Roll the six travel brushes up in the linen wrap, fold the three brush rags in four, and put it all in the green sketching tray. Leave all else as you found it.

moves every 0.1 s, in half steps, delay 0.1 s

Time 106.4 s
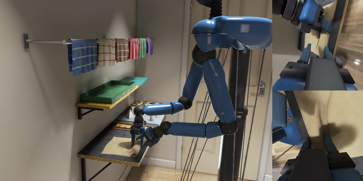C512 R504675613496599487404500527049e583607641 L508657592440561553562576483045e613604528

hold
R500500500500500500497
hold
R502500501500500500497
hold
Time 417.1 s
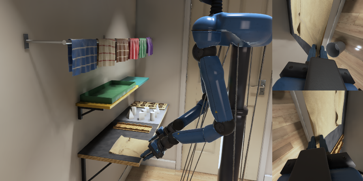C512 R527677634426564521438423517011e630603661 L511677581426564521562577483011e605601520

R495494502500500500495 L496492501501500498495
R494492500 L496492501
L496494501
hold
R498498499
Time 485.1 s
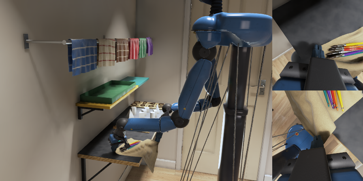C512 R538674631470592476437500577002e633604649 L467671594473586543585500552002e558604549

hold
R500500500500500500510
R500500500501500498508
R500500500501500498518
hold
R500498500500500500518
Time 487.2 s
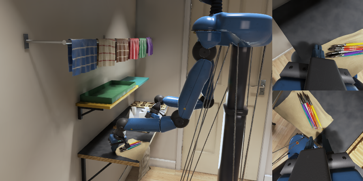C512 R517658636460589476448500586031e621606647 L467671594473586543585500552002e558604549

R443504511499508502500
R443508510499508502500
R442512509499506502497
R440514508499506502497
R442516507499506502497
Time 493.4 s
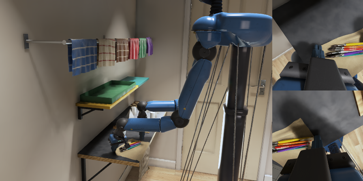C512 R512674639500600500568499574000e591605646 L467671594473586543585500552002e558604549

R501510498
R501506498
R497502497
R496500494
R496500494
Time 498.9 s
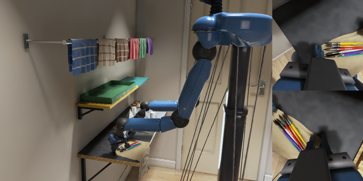C512 R491669640455588485469500595026e597606648 L467671594473586543585500552002e558604549

R500510500499496504500
R501512498499498502503
R501512498
R500512500
R500512500
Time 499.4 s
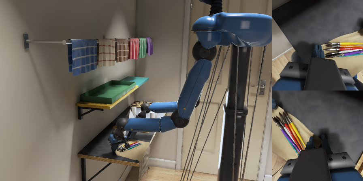C512 R491672640453586482465501594029e597606648 L467671594473586543585500552002e558604549

R500510500
hold
hold
hold
R500500500
R500502500
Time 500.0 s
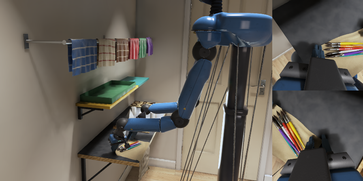C512 R491674640453586482465501594029e597606648 L467671594473586543585500552002e558604549

hold
hold
R499500497500500500493
R499502496
R501502496500500500490
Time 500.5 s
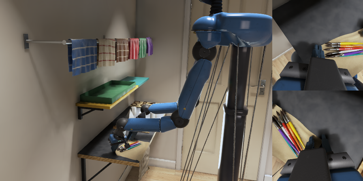C512 R491674640453586482465501594029e596606648 L467671594473586543585500552002e558604549

R504502495
R502502494
R502504494501500498494
R502504494501500498490
R502504494500500500500
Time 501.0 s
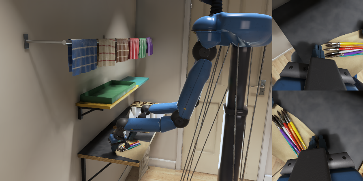C512 R491674638453587483465500594009e597606648 L467671594473586543585500552002e558604549

R502504494500500500497
R502504494
R502504494
R502506494
R502506494
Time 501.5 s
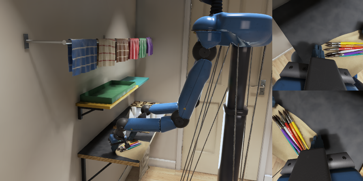C512 R491674637453587483465500594002e597606647 L467671594473586543585500552002e558604549

hold
hold
hold
R500500500500500500500
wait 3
R500500500
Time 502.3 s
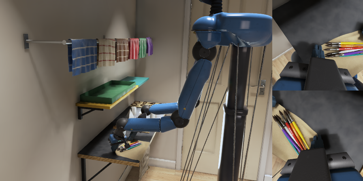C512 R492674636453587483465500594002e597606647 L467671594473586543585500552002e558604549

hold
hold
hold
R500500500500500500506
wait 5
R500500500500500500495
hold
hold
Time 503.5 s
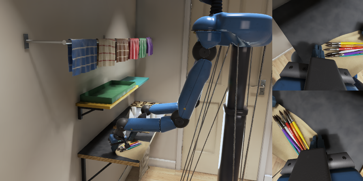C512 R492674636453587483465500594007e597606647 L467671594473586543585500552002e558604549

hold
hold
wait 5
R497496501501500503500 L500496500501502503500
R494492504500498506500 L500494500502502505500
R492488504501498509500 L499494502502502507500
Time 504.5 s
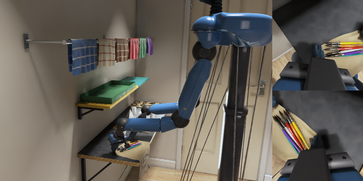C512 R491674637452586483465499594002e597606647 L467671594473586543586501552002e559604549

R490484505504498508500 L497492501501504509500
R488486504504496508500 L497492501503502510500
R485490507502496507500 L497494501504502508500
R484494509502494507500 L497494503502502507500
R482494508502494507500 L495494502502502507500
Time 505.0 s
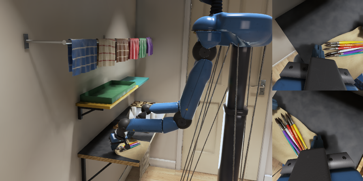C512 R488671638446583483462494592002e598606647 L466669594467583546586507550002e561605548

R480494510504494508500 L494496504502502507500
R480494510504494508500 L494496504502500507500
R481496510502494505500 L496494505502500507500
R482496508502494505500 L494494504
R482496508502496505500 L492496504501500504500
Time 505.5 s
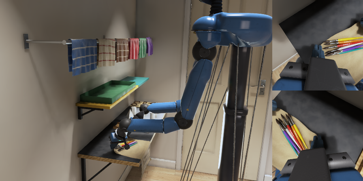C512 R482669641442579482457489590002e595606648 L465668595462580547586511549002e563605548

R482496508502498505500 L492494504501500504500
R482496508502496505500 L492494504501500504500
R482494508 L490494505502500505500
R483494507501498503500 L490496505502500505500
R483498507501498503500 L488496504501500504500
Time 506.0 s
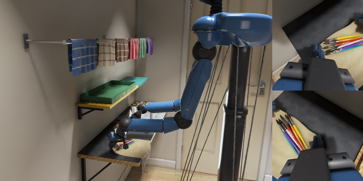C512 R477668643440577481455486588002e591605649 L462667596459577548586514549002e562605548

R485498507501496504500 L490494505501500504500
R485496505502496505500 L492496504
R490498505 L494498504501500503500
R492498504 L495496502
hold
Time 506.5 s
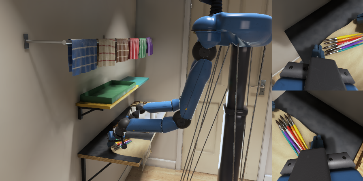C512 R473668645438576481453484587002e587605649 L460666598457576549585516550002e561604549

L498498499
R500498500
hold
hold
hold
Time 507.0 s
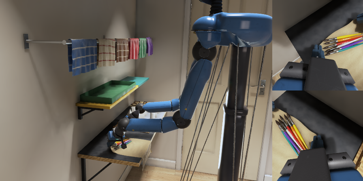C512 R473668645438576481453484587002e587604649 L460665598457576549585516550002e561604549

hold
hold
hold
hold
R499494502501500504500 L500496500501500504500
R497490501502500507500 L497492501502500507500
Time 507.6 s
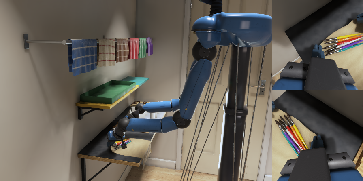C512 R473667645437576481453483587002e587604649 L459665598456575549585517550002e561604549

R497486501504500508500 L497490501501500509500
R497484501505498510500 L497488501501500509500
R497484501504498512500 L496488501503500510500
R495484502502500511500 L496486501502500511500
R495482502503500510500 L496486501502500511500
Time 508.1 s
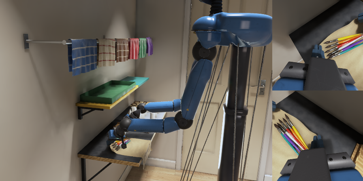C512 R472664645431570482454476586002e590605649 L458662598450570550583523550002e563605548

R495482502503500510500 L497486501503500510500
R496482501503500510500 L496486501503500510500
R497482501503500510500 L496486501503500510500
R497484501503500510500 L497488501503500510500
R497488501502500507500 L497490501502500507500
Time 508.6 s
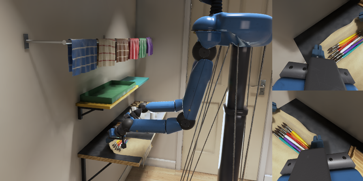C512 R471659646425564484457470585002e593606649 L457659598444564552581530551002e566606547

hold
hold
R500500500
hold
hold
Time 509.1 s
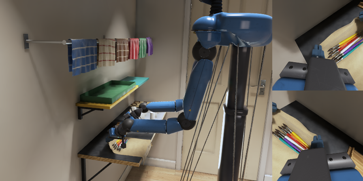C512 R470658646423562484457469585002e594606649 L457658598442563553580531551002e567606547

hold
hold
hold
hold
hold
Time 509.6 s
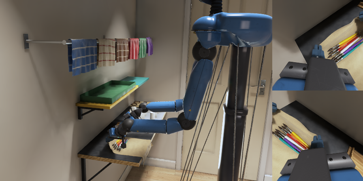C512 R470658646423562484457469585002e593606649 L457658598442563553580531551002e567606547

hold
hold
hold
hold
hold
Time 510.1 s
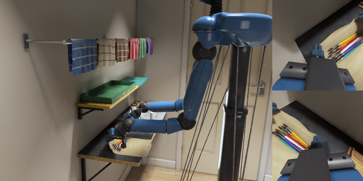C512 R470658646423562484457469585002e593606649 L457658598442563553580531551002e567606547

hold
hold
R494500500 L494498500
R485500501 L487498502
R480498503 L480498503
R477498505500502500500 L477500505
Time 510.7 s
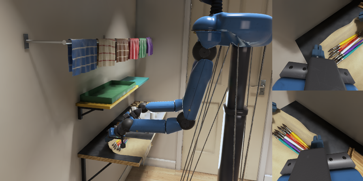C512 R469658646423562484457469585002e592605649 L456658599442563553580531551002e565605547

R475500504 L477500505
R475498504 L476498506
R476498506 L476498506
R476498506 L476498506
R476498506 L476500506
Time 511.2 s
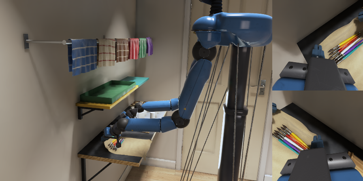C512 R462658647423562485458469585002e585604649 L449658600442562553580531551002e558604549

R478498507 L476498506
R483500507 L482500504
R488500504 L489498502
R498498499 L498496499
R505494498 L507494498
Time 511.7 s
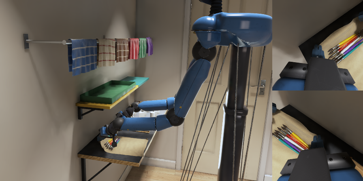C512 R456658649423562485458469585002e579602650 L443658602442563553580531551002e552602551

R512490496501500498500 L512492496501500498500
R518488496499500497500 L517490495
R518490496499500497500 L518490496499500497500
R518492496499500496500 L518490496499500496500
R519492494498500495500 L518492496498500495500
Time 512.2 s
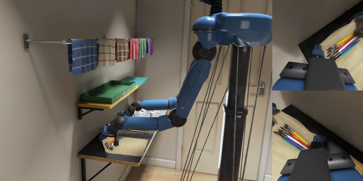C512 R460656648424564485458470586002e582603650 L447656601443564552581530551002e556603550

R519494494498500495500 L519494494498500493500
R519494494498500493500 L519494494498500493500
R519496494498500493500 L519496494498500493500
R517496495499500496500 L518496496
R514496496499500496500 L514496496499500496500
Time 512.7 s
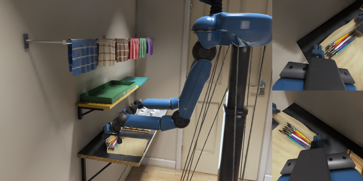C512 R465654646428568484456474586002e586604649 L452654599447568551582526551002e560604549

L507498498499500497500
hold
R500500500 L500500500
hold
hold
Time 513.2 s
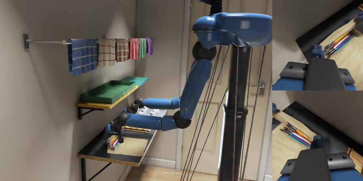C512 R467654646430569484456475586002e588605649 L454654599449569551583524550002e561604548

hold
hold
hold
hold
hold
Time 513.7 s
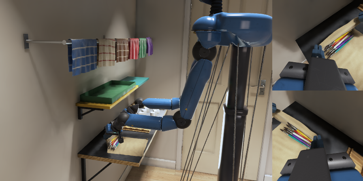C512 R467654646430569484456475586002e588605649 L454654599449569551583524550002e561604548

R508500496499498497500 L507500498499500496500
R517500495496498492500 L517500495498500493500
R521500495497500490500 L522500493496500492500
R524502494497500490500 L524502494497500490500
R521502495497500490500 L521502495497500490500
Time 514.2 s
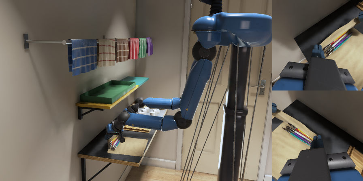C512 R470654645433572482454479586002e589605649 L457654598452572550584521550002e562605548

R517504495497498490500 L517504495499500491500
R515508495498498493500 L514508496498500493500
R514510496498500493500 L514510496498500493500
R514510496498500493500 L514510496498500493500
R514510496498500493500 L515512495496500492500
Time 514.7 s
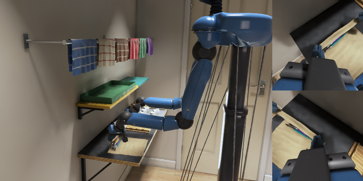C512 R475656644439577480452485586002e590605649 L462656597458576549585516550002e564605548

R515512495498500493500 L515514495496500492500
R514514496498500493500 L514514496498500493500
R511516498498500493500 L511516498498500493500
R511518498496500492500 L511516498498500493500
R510518497496500492500 L510516497498500493500
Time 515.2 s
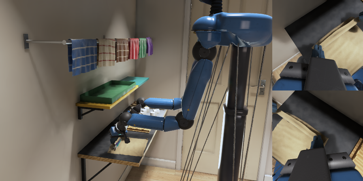C512 R478659643444580479451489587002e591605649 L465660595463580547586511550002e564605548

R508518496498500493500 L510518497498500493500
R507516498498500493500 L507516498498500493500
R507516498498500493500 L507516498498500493500
R505516498498500493500 L504516499498502493500
R505516498500500494500 L504516499498500493500
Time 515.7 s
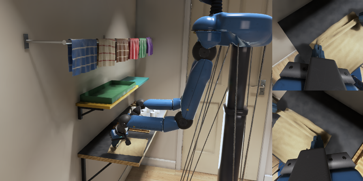C512 R481665642450584476451495587002e589605649 L468665595469584545587505549002e562605548

R504516499499500496500 L504516499498500495500
R504516499498500495500 L504516499499500496500
R504518499498500495500 L503516499499500496500
R502518501499500496500 L501518498498500495500
R500516500499500496500 L501516498498500495500
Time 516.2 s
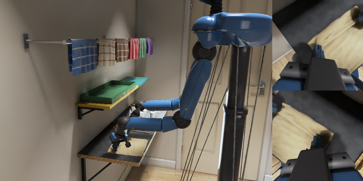C512 R482669642454585475451499587002e587604649 L469669595473585544587502549002e560604549

R500512500499500496500 L500514500
hold
R500502500
hold
hold
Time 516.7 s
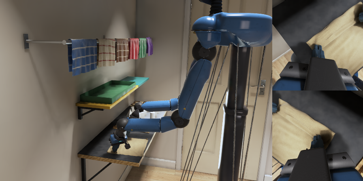C512 R482672642457587475451500587002e585604650 L468672595475587543587500549002e559604549

L500500500501500498500
hold
hold
hold
hold
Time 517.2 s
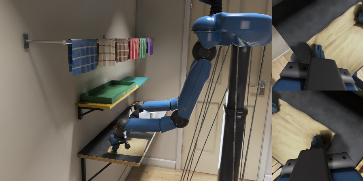C512 R482672642457587475451500587002e585604649 L469672595476587544587500549002e558604549

R502500501500500500510 L502500501500500500510
R500500500500500500509 L502500501499500502509
R500500500 L500502500
R500502500500500500514 L500502500500500500514
hold
R500500500500500500506 L501500498500500500506
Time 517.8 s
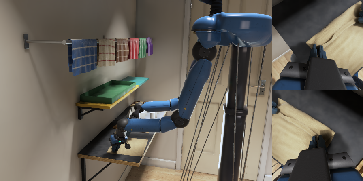C512 R482673642457587475451500587011e585604649 L469673595475587543587500549011e559604549

R502496501 L501496496
R504490501 L502492494
R508486503 L503486492
R509482505 L505482491
R511480506 L505480491
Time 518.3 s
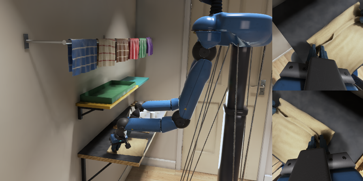C512 R483670642457587475451500587017e586604649 L469670593475587543587500549017e560604549

R511480504499500502505 L507482492500502500505
R513484505501498503500 L510484495499502502500
R517486506505498504509 L514484496498502506509
R521486507509496505500 L517484493496506511500
R525486507512492508503 L522484493493508514512
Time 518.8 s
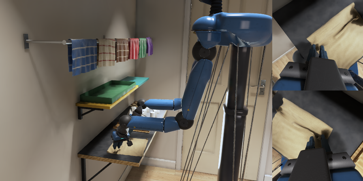C512 R487666644455586477450497586026e591605649 L472666591473586543588504548020e564605547

R527484508517488512500 L524484494491510518500
R531484509519488513504 L526486492492512523504
R533486508521488514500 L529486489489514524500
R534486506522486516504 L529486489487514523504
R535488504524486515500 L531488490487514523500
